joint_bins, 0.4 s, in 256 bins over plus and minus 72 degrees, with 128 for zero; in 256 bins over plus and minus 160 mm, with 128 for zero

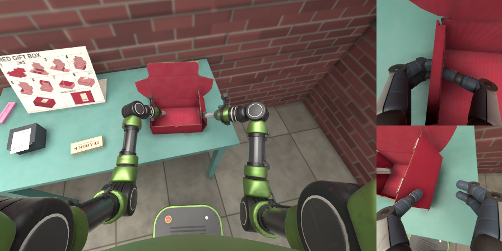R joints 8 1 110 60 -91 62, 574 -139 128, 63 30 -72, 31 -94 -11, 64, tips 0 -41 141, 12 40 142, -12 40 142. L joints -1 10 87 35 -70 75, 650 167 15, 53 12 -84, 3 -99 -12, 2, tips 0 11 122, 12 -8 132, -12 -7 131. Torso joints 647. Base. Camera 99 -3 816, 50 -2 -86, -4 -100 0

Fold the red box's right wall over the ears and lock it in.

114 128 122 122 153 154 131 128 128 128 128 128 128 128 128 128 128 128 128 128 128 128 1 128 128 128 128 128 128 128 128 128 128 128 128 128
